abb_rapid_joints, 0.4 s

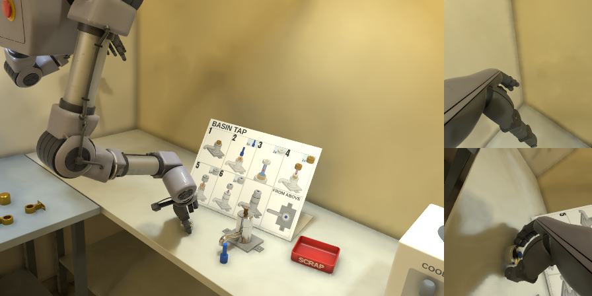R joints -23 -4 97 30 -44 -82, 310 -191 17, 27 -16 -95, 54 84 1, 52, tips 15 10 124, 23 75 125, 5 79 126, -11 40 61, -27 38 56. L joints 10 33 118 6 -84 76, 536 446 426, 46 -18 -87, -52 -85 -10, 96, tips 15 12 123, 26 -105 124, 5 -106 125, -16 -106 122, -40 -102 103. Torso joints 617. Base. Camera -436 -921 671, 72 59 -36, 66 -75 8
T_ROB_R: MoveAbsJ [-22.9,-3.6,97.3,29.8,-44.2,-82.1], vmax, fine, tool0;
T_ROB_R: g_MoveTo 51.9;
T_ROB_R: Set_thumb [15.1,10.1,124.1];
T_ROB_R: Set_index [23.0,74.9,124.5];
T_ROB_R: Set_middle [5.0,79.0,125.6];
T_ROB_R: Set_ring [-11.4,40.5,61.3];
T_ROB_R: Set_little [-27.2,37.9,55.5];
T_ROB_L: MoveAbsJ [10.0,33.0,118.4,5.5,-84.4,76.4], vmax, fine, tool0;
T_ROB_L: g_MoveTo 96.0;
T_ROB_L: Set_thumb [15.0,12.0,123.1];
T_ROB_L: Set_index [25.9,-105.4,124.4];
T_ROB_L: Set_middle [5.0,-106.2,125.3];
T_ROB_L: Set_ring [-16.1,-106.3,121.7];
T_ROB_L: Set_little [-39.7,-102.0,103.2];
Set_torso [616.7];
Set_base [0.0,0.0,0.0];

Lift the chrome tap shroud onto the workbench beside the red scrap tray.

T_ROB_R: MoveAbsJ [-23.1,-4.0,97.5,29.0,-44.4,-81.8], vmax, fine, tool0;
T_ROB_R: g_MoveTo 63.8;
T_ROB_R: Set_thumb [15.1,11.1,124.1];
T_ROB_R: Set_index [25.0,94.9,124.5];
T_ROB_R: Set_middle [5.0,83.0,125.5];
T_ROB_R: Set_ring [-11.4,40.3,66.3];
T_ROB_R: Set_little [-27.2,37.9,58.5];
T_ROB_L: MoveAbsJ [10.0,33.2,118.5,5.7,-84.4,76.4], vmax, fine, tool0;
Set_base [-0.1,0.0,0.0];
